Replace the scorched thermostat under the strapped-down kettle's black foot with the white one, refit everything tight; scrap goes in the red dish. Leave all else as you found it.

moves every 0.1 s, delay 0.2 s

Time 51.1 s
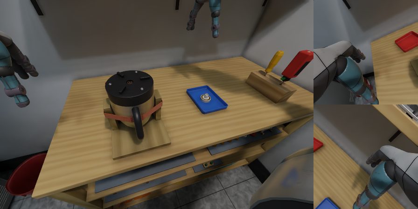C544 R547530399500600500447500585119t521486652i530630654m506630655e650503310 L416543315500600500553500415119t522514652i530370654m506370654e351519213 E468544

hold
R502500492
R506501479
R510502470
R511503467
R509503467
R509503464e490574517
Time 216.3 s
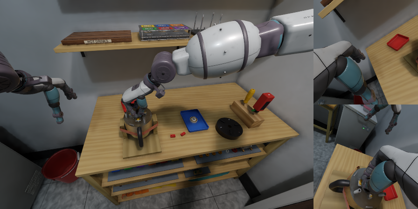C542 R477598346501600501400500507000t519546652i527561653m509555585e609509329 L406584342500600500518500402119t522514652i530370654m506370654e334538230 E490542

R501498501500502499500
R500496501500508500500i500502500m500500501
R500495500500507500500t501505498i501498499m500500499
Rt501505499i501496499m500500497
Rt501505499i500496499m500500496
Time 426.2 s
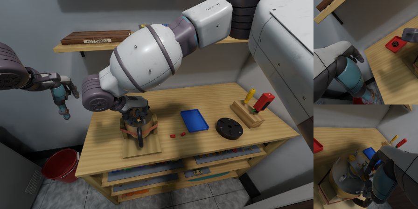C542 R479605344503600502576496565007t518539632i528577636m509556579e555500339 L411583344500600500518500402072t522505653i521380654m508446593e335537235 E490542

R501500501500474501500t502499501i499500500m500499505 Le500502500
R501499501500484500500t504499501m500500507
R500501500500494500500t505499501m500500507
Rt504500500i499500500m500500507
R499500500m500499506
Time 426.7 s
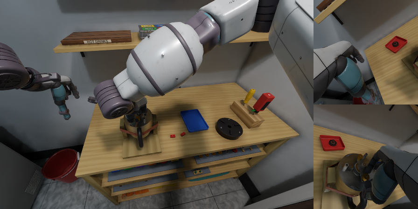C542 R479606345502600503541496591011t520537633i527580635m509555583e564497337 L411584344500600500518500402072t522505653i521380654m508446593e335538235 E490542

Rm500499505
hold
hold
R501499500m500500501
hold
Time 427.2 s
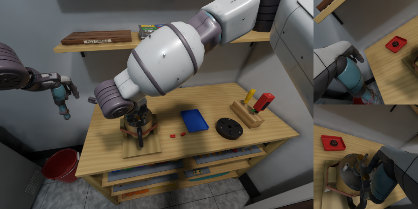C542 R479605345502600503540496591010t524537633i526580635m509554592e564497337 L411583344500600500518500402072t522505653i521380654m508446593e335538235 E490542

R500500500
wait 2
Rt500503500i500496500
Rt501504500i501495500
Ri501495500
Rt500503500i500500499
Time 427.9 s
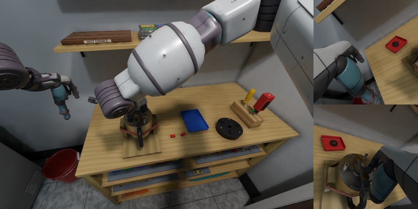C542 R479605345502600503540496591008t524538633i526578636m509554593e565496337 L411583344500600500518500402072t522505653i521380654m508446593e335538235 E490542

Ri500501499
Rt500501499i500495498
R499501500t501502498i501493498m500500497
Rt501500499i501495499m500500496
R499501499500504500500
R499500499500510500500t500501500m500500498
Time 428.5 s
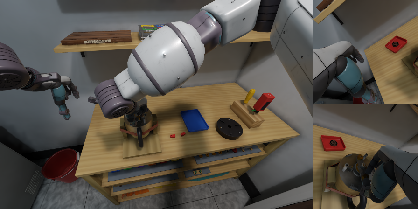C542 R479605345502600503540496591004t524541632i527576635m509554591e565496337 L411583344500600500518500402072t522505653i521380654m508446593e335538235 E490542

R498501499500516500500
R498501499500520500500e483506503
R499501499500522500500
R499501499500523499500
R499501499500523499500e483507503
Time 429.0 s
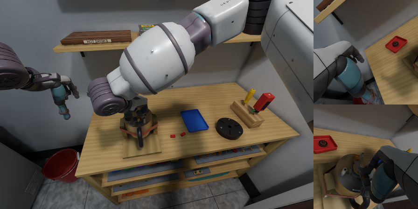C542 R479605344502600503561497579005t523540632i527576635m509554589e560498338 L411583344500600500518500402072t522505653i521380654m508446593e335538235 E490542

R499502499500523499500
R499502498500522500500
R499502499500520500500t501501499
R499501499500514499500t501502499i500496499e490504501
R499501499500507499500t501503499i500495499
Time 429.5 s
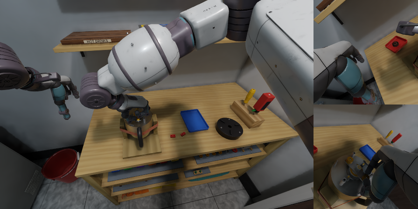C542 R479605344503600502587497549004t524541632i527575635m509554589e553502340 L411583344500600500518500402072t522505653i521380654m508446593e335538235 E490542

Rt502504499m500500499
Rt502504499i501494498
Rt501505499i501493497
R500501499499498500500t501502499i501496498
R500501498499495500500t499500500i499500500m500500501
R501501498500492500500t500499500i500501500
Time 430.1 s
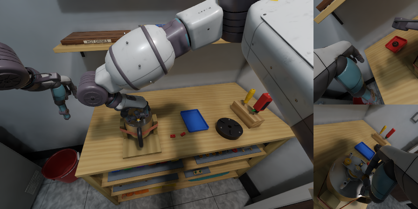C542 R479605344504600502591496541004t524541632i527575636m509554588e551503340 L411583344500600500518500402072t522505653i521380654m508446593e335538235 E490542

R501501498500490500500
R500501499500486500500t500498500i500502500
R500500500500480500500t500498500e510493498
R501500501500475500500t500497500i500503500
R501500501500473501500t500499500e518490496
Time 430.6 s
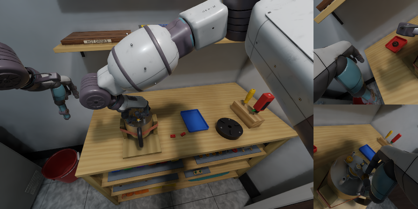C542 R479605344503600502583496555005t524540632i526577636m509554589e553502340 L411583344500600500518500402072t522505653i521380654m508446593e335538235 E490542

R501501501500473501500t500499500
R501499501500473501500m500500502
R501498501500478501500t500499501e519492495
Rm500500503
hold
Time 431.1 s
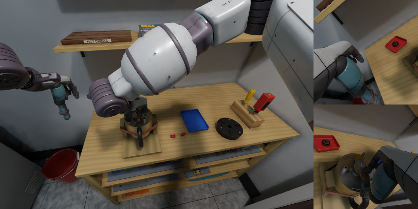C542 R479605344502600503549496587009t524538632i526580636m509554589e563498338 L411583344500600500518500402072t522505653i521380654m508446593e335538235 E490542

R499500500500500500500m500500502
hold
hold
R500500500t501503500i500496500
R500501500500501500500t500505500i500495500
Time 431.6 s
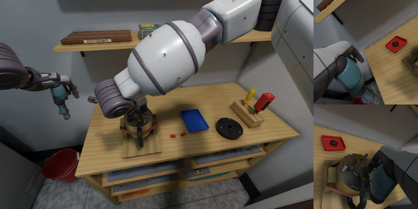C542 R479605344502600503540497592010t524537633i526580636m509554592e565496337 L411583344500600500518500402072t522505653i521380654m508446593e335538235 E490542

R499501500500507500500t500504500i500495500
R499501500500514500500t500503500i500500499
R499501500500519500500t501501499i501496498
R499501500500521500500t502509495i502488494m500500497
R499501500500522500500t502506497i502491497m500499496e483507503
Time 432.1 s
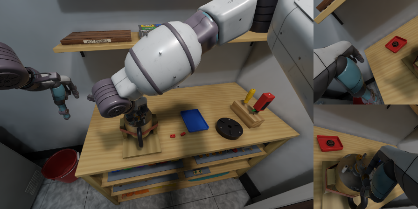C542 R479605344502600503549497587005t523541633i526577636m509554593e562497338 L411583344500600500518500402072t522505653i521380654m508446593e335538235 E490542

R499501499500523499500t502503499i501494498
R499501499500523499500m500500497
R498501500500522499500i500496499
R498502500500521500500e488506502
R499502499500518500500t502504498i501495498
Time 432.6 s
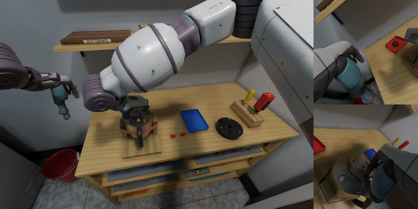C542 R479604344503600502578497562003t523541632i527575635m509554589e555501339 L411583344500600500518500402072t522505653i521380654m508446593e335538235 E490542

R499502498500511499500
Rt502506498i501492497m500500499
hold
Rt502507498i501491496
Rt501505498i501493497
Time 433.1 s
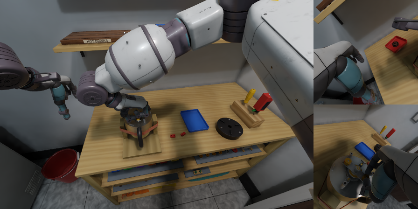C542 R479605344504600502591496541004t524541632i527575635m509554587e551503340 L411583344500600500518500402072t522505653i521380654m508446593e335538235 E490542

R500501499499496500500t500502499i500498499
R501501498499493500500t500499500i501500500
R501501498500491500500i500501500
R500501499500489500500t500498500
R500501500500483500500t500498500i500502500
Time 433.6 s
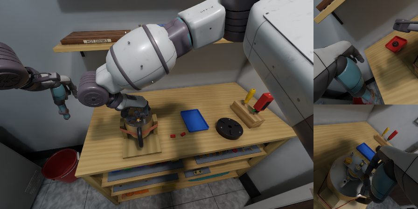C542 R479604344504600501588496547004t524541632i527576636m509554587e552503340 L411583344500600500518500402072t522505653i521380654m508446593e335538235 E490542

R501500500500477501500t500497500i500503500
R501500501500473501500t500498500i500503500e516490496
R501500501500473500500
R501500501500473500500m500500502
R501500500500475501500t500499501m500500504
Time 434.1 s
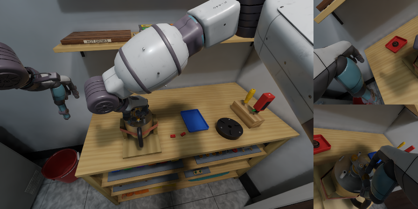C542 R479605344503600502565496576009t524538632i527579636m509554587e557500339 L411583344500600500518500402072t522505653i521380654m508446593e335538235 E490542

R501499501500484501500i499500500m500500505e517495497
R501500500
R499500500500499500500m500500502
Rm500500501
Rm500500501
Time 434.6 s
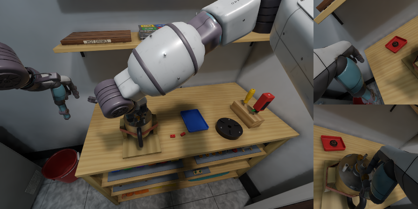C542 R479605345502600503540497591010t524537633i526580636m509554591e565497338 L411583344500600500518500402072t522505653i521380654m508446593e335538235 E490542

hold
hold
R501501500t501503501i501496500
R501501500500501500500t501504501i501495500
R500501500500507500500i501495500
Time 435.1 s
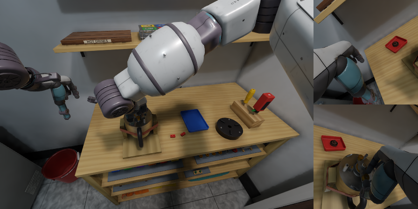C542 R479605345502600503540497591010t524537633i526580636m509554592e565497338 L411583344500600500518500402072t522505653i521380654m508446593e335538235 E490542

R499500500500514500500t500503500i500500499
R498501500500519500500t500502498i500496498e484504503
R498501500500521500500t501511494i502487494m500500497
R499500500501522500500t503519489i504480489m500499496
R499500500500522500500t504521489i504479488
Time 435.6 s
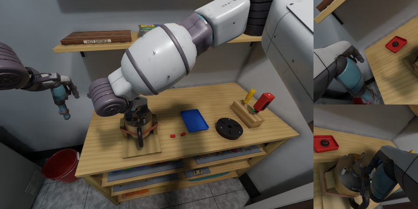C542 R479605344502600502558497581005t523540633i526576635m509554592e561499338 L411583344500600500518500402072t522505653i521380654m508446593e335538235 E490542

R499500500500523499500t505522488i504478487m500500496e483505502
R498500500500522499500i503478487m500500496
R498500500500520499500t507522488m500500496
R499500499500517500500m500500496
R500500499500511500500
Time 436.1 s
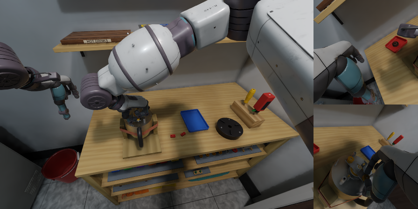C542 R479605344503600502585496552002t519541633i528575635m509554586e554502339 L411583344500600500518500402072t522505653i521380654m508446593e335538235 E490542

Rt511522488m500500496
hold
hold
R500500498500497500500t509517491i502483491m500501499
R500500497500493500500t503506497i500494497m500501500
